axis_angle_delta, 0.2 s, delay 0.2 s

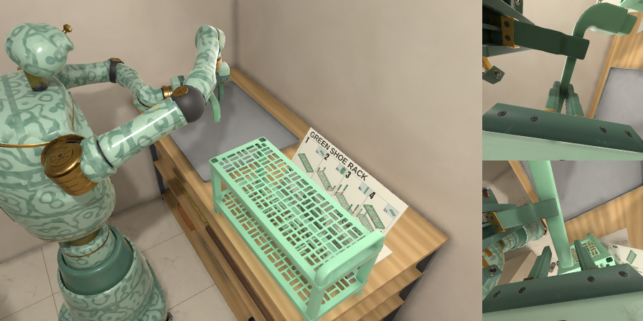R 546 -48 1137, -3 0 -100, 97 -24 -3, 45. L 561 22 1136, 97 -24 -2, -2 0 -100, 13. Base. Camera 68 -988 1825, 39 62 -68, 84 -54 -1

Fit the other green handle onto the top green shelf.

right position: 0.0 0.0 -0.5; rotation: 0.96 -0.02 -0.27 0.1
left position: 0.0 0.0 0.0; gripper: 0.0
base: 0.0 0.0 0.0
